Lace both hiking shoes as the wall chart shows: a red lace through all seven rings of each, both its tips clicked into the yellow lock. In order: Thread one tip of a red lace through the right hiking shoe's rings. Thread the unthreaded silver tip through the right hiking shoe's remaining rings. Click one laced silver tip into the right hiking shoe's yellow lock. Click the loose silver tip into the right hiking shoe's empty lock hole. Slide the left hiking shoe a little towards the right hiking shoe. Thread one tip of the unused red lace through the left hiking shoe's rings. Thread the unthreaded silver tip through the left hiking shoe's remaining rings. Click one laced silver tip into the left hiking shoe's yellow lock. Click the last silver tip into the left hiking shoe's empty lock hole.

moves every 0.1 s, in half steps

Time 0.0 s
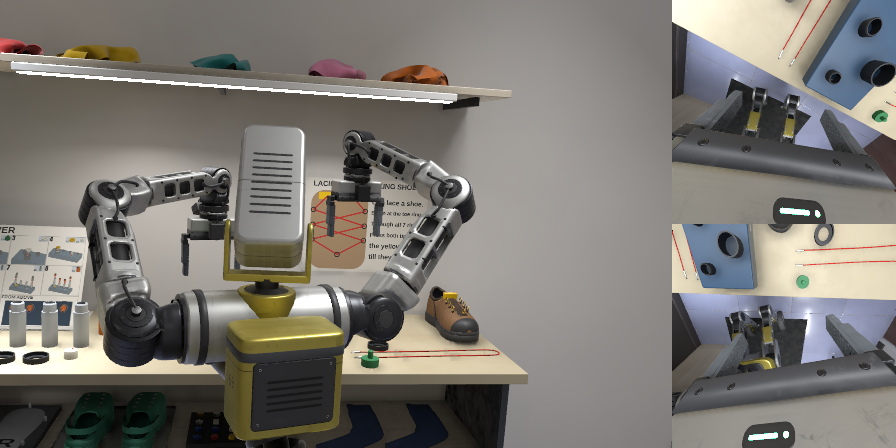C508 R514556622500600500592500540110e563527575 L433581610500600500592500540110e391538552

hold
R500496500 L500496500
R500488500e500488500 L500488500e500488500
R500478500e500476500 L500476500e500474500
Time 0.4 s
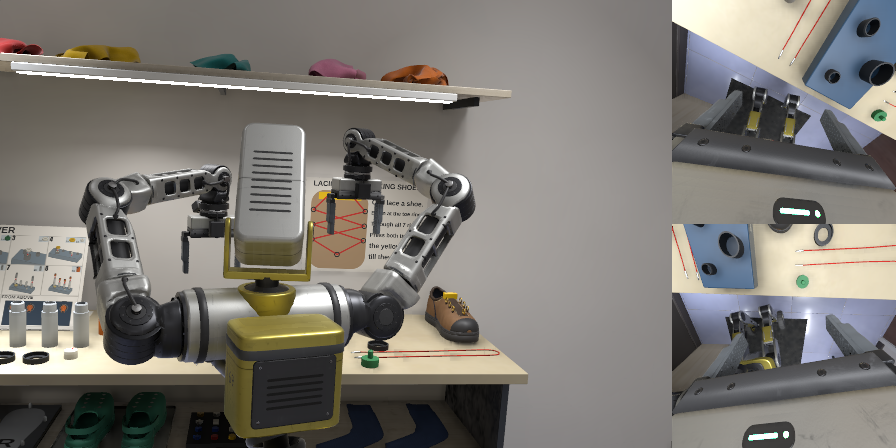C508 R514554622500600500592500540110e563526575 L433579610500600500592500540110e391537552

R500466500e500466500 L500466500e500464500
R500456500e498460501 L500458500e500460500
R500448500e494454499 L500448500e503456500
R500454500e497456500 L500452500e503458500
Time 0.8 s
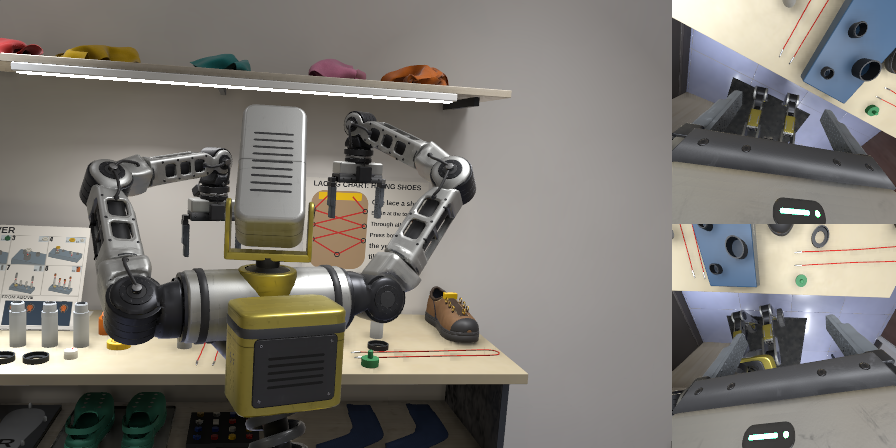C508 R514543622500600500592500540110e562517575 L432569610500600500592500540110e391528552

R500460500e500460500 L500460500e500460500
R500462500e500462500 L500464500e498462501
R500460500e500460500 L500462500e500462500
R500462500e500460500 L500462500e500460500
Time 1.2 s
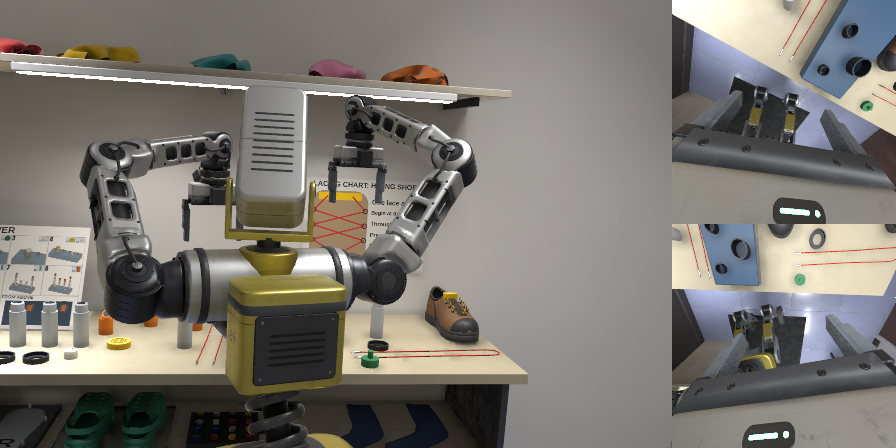C508 R514535622500600500592500540110e562508575 L432560610500600500592500540110e391519552

R500462500e500460500 L500460500e500460500
R500460500e500460500 L500460500e500460500
R500458500e500460500 L500460500e500460500
R500460500e500460500 L500460500e500460500
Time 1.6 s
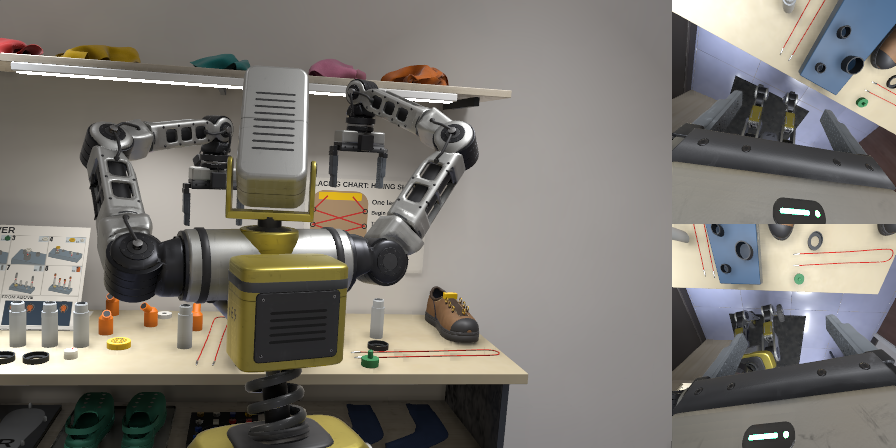C508 R514527622500600500592500540110e562499575 L432552610500600500592500540110e391510552

R500462500e500460500 L500460500e500460500
R500464500e503462500 L500462500e500460500
R500460500e500460500 L500462500e500460500
R500460500e500460500 L500460500e500460500
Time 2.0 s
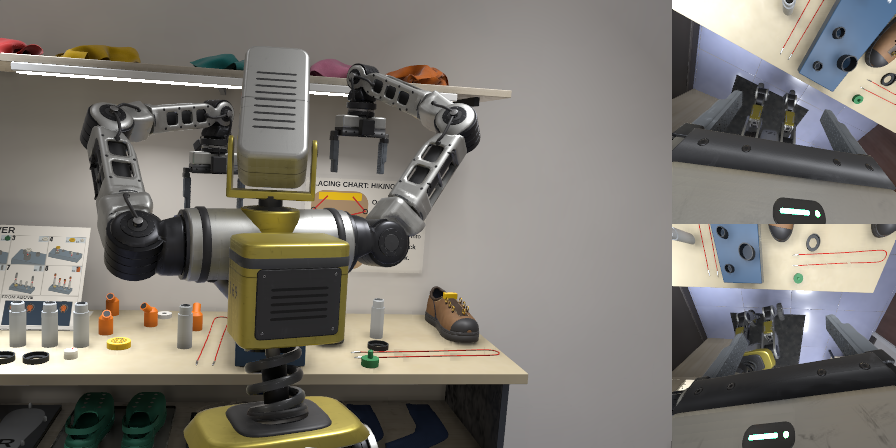C508 R514518622500600500592500540110e562491575 L433543610500600500592500539110e391501552

R500460500e500460500 L500460500e500460500
R500466500e503462500 L500466500e498462501
R500476500e506466501 L500476500e496466501
R500486500e506480501 L500488500e496480501
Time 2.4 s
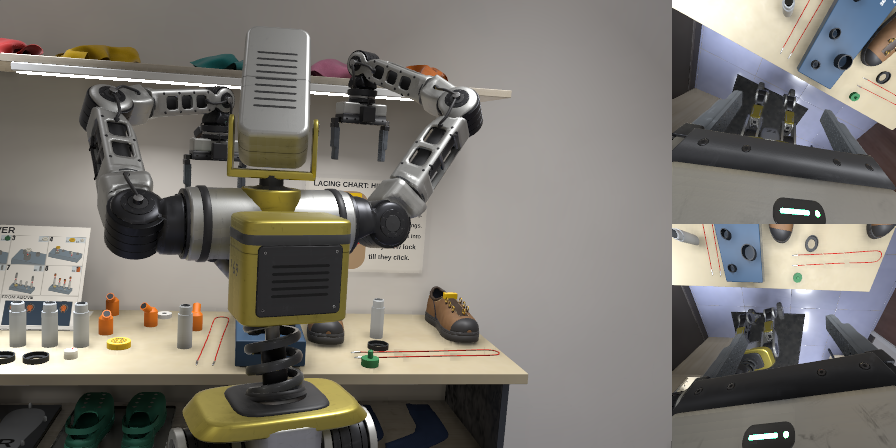C508 R514511622500600500592500540110e563482575 L433536610500600500592500539110e391493552

hold
hold
hold
L500496500
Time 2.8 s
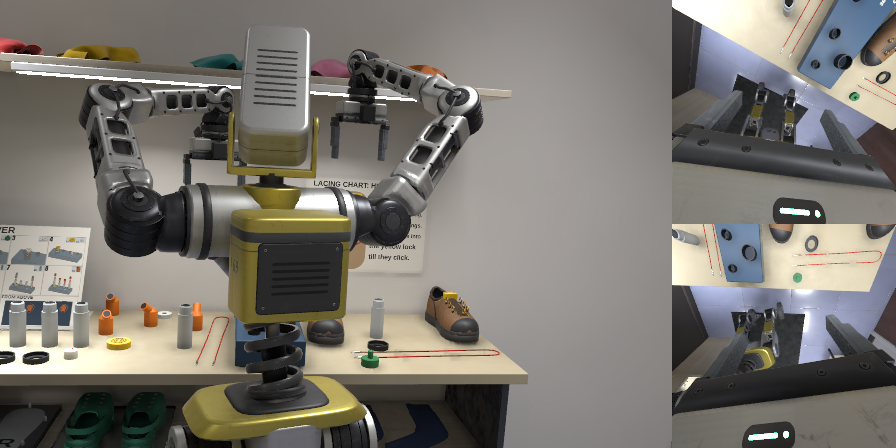C508 R514510622500600500592500540110e563481575 L433536610500600500592500540110e391492552

hold
R494506499497502505460 L510510497498502491460
R486520496492508516460 L527530492493506475460
R475534494484516528460 L547556483487510454460
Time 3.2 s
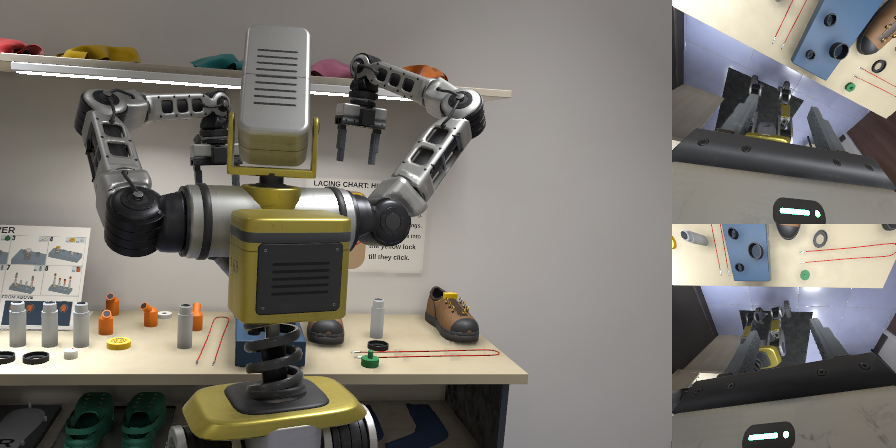C508 R512513621492600496593509535068e565483576 L437540609514599496592489537065e388495553

R463546492477522542462 L568576474482514435462
R449550487470528552500 L577574464478512421500e432606511
R441546481461534557500 L576556457476504409500e426624497
R436534477451540560500 L560534457477492403500e422636476
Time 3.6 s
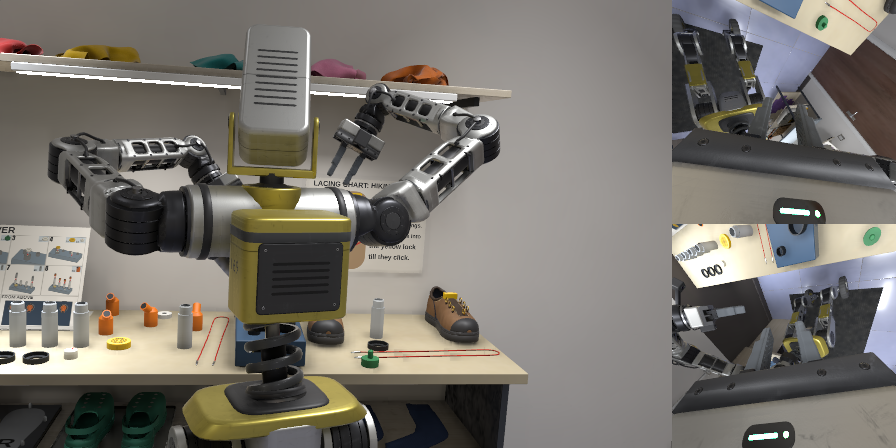C508 R500524618451585478586551506033e574495579 L453554601568571480572441538032e374517555

R432520475442544562500 L536514461475480402500
R435508480434546558500 L509500470476470409500
R443496487427544553500 L483494478476462419500
R452488495423542548500 L462498484475456430500
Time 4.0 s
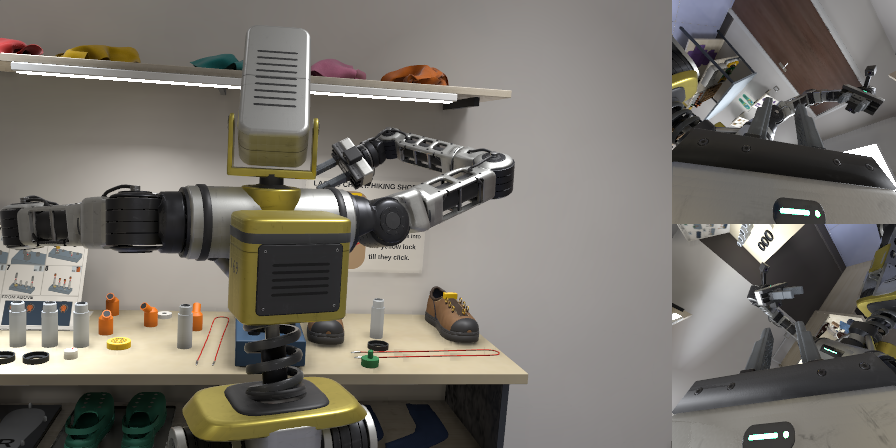C508 R487525614414540468551568447033e584513581 L453555595599511496511421560032e359547540

R460486501418538545500 L446506490473454440500
R468488511416534542500 L434516488471452451500e472562382
R475490517413530536500 L430526487469452461500e478538379
R479496519410526531500 L431534481468454469500
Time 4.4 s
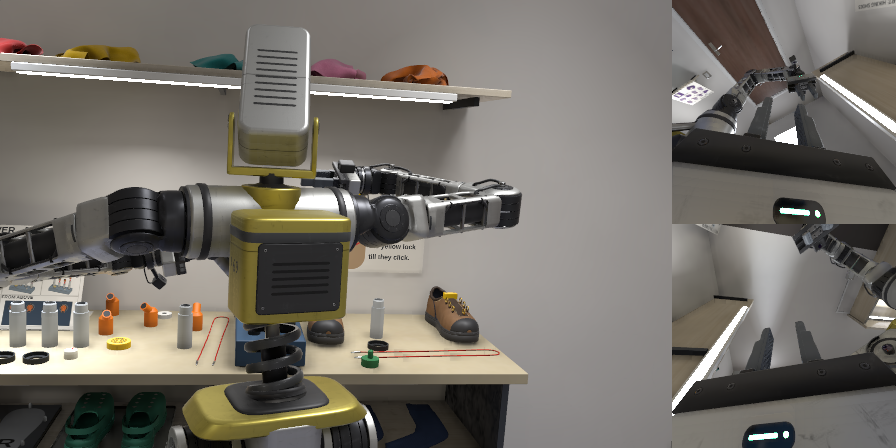C508 R481522616402500478520534408033e589529580 L440558592594482529466437570032e353562514

R481506521407522528500 L434540476467456478500
R482516519405516525500 L441544471466458483500
R482526517403512523500 L448548467466462489500
R484530512415508519500 L461544467467468493500e505478417
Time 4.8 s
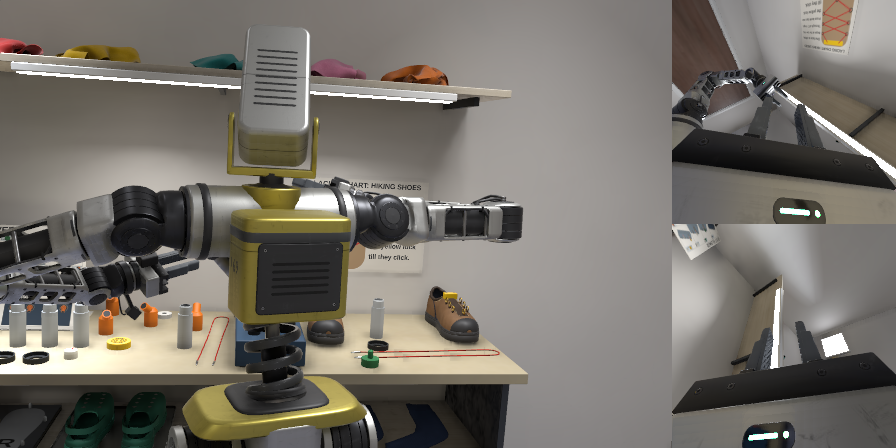C508 R476527620404472506507457410033e590537579 L426569585574484565434464566032e352561490

R486526508434504514500 L476534473473478496500e507484438
R491518505458502508500 L486522483483488498500e505490465
R495508504481500502500 L492510493e502494486
L499502498
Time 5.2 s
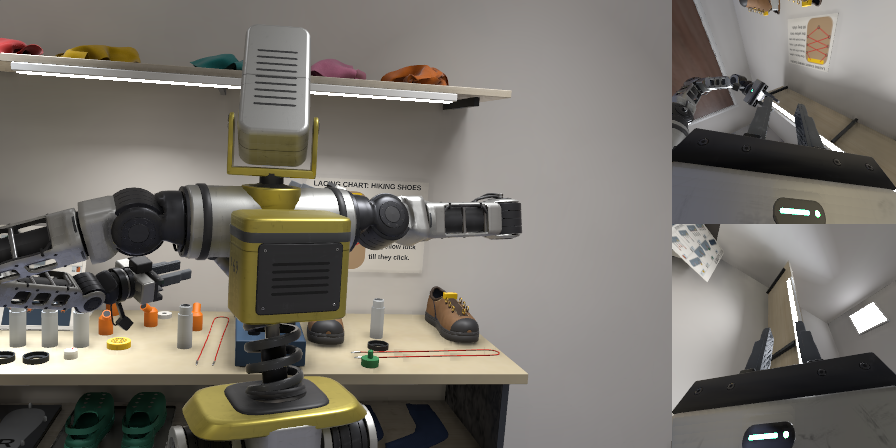C508 R474530621406471514509435424033e590536579 L423573582568490572428472564032e353558481

L500500500500500500500
hold
hold
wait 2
Re497490500
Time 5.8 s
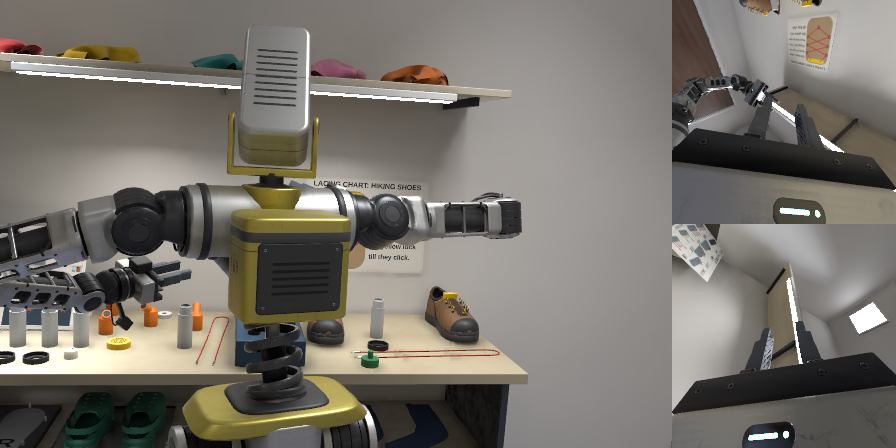C508 R474530621405471514509435424033e589535579 L423573582568490572428472564032e353558481

Re497480502 Le500500500
Re494474505
R498510507499504496500e495474504 L497510505497496502500
R496532521495510484500e498482501 L488530514487490510500
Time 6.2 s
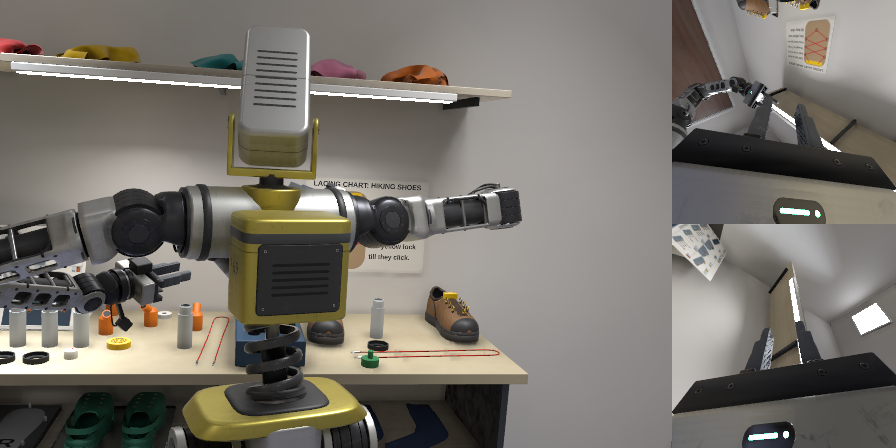C508 R474532622405474517505435424033e589530580 L422575583567493574427472563032e353558481

R497562538488520469500e500492497 L475556520477482519500e505502496
R505592555484528454500 L459582525468474528500e504504492
R517610560481532444500 L446596522461470534500
R533616561479536442500 L436596516459468535500e490482510
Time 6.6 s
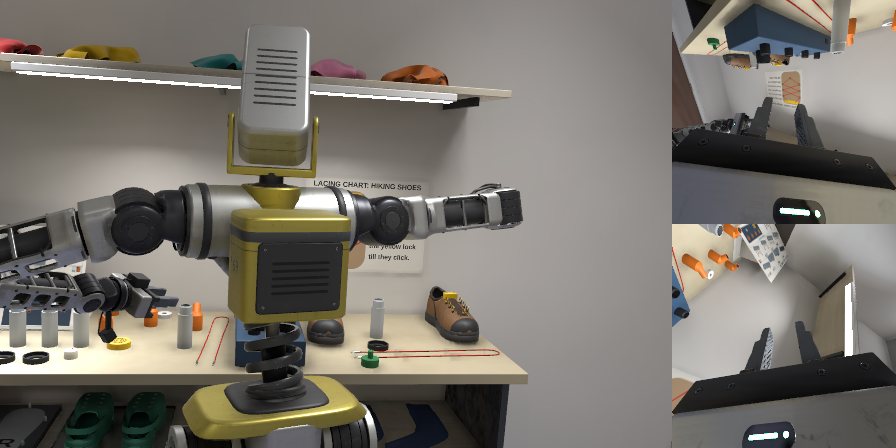C508 R476552634408512538465432436033e589530580 L413593587549526583422471556032e353558480

R547614552479536442500e507592489 L427592505459468535500
R565610543479536442500e501578489 L420588492459466535500
R572594542469540461500e497562490 L424570482460468527500
R569572548449548500500e494562487 L439538482466468509500
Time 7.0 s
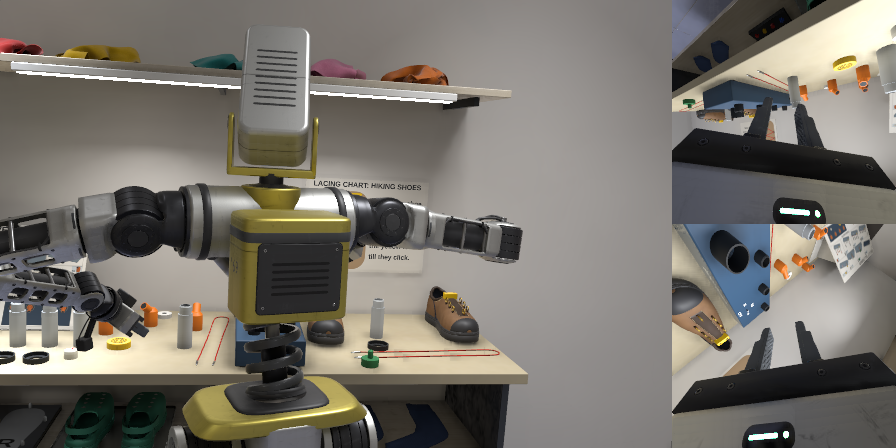C508 R490574644431548555429438466033e590548577 L396609585520558579416469544032e351554483

R550558547437554533500e488568489 L451514483472468497500
R525560534431552545500e479574496 L457506478473468491500
R491562520429544546500e465582510 L460504473473468491500
R451562506425536544500e443594525 L464502467470468491500
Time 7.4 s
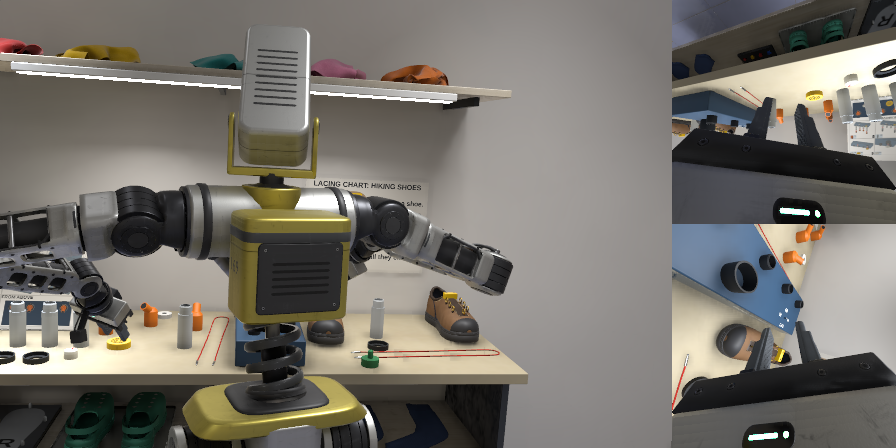C508 R492588650434556551453417530033e585565576 L387611580506573568405483527032e351550482

R420554492426526541500 L467502462470468491500
R399540479432514534500 L473502457471472492500
R390528468438506524500 L481500457473476491500
R386516460444500517500 L485498458474480493500
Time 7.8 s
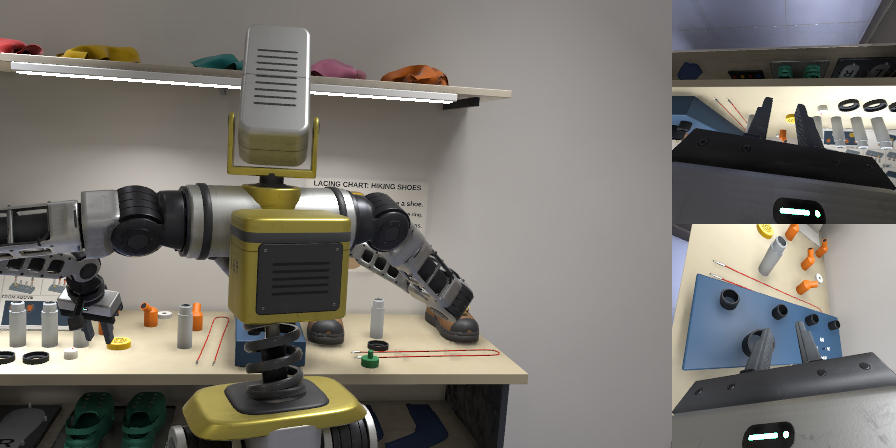C508 R470596645425561527475437573033e567582585 L382611570499586551401494510032e350546480

R390508455451496509500 L488496459475482494500
R393502450453494502500 L491494456475482494500
R395496443458492495500 L494492454475482494500
R400492439462490487500 L496492450475484494500
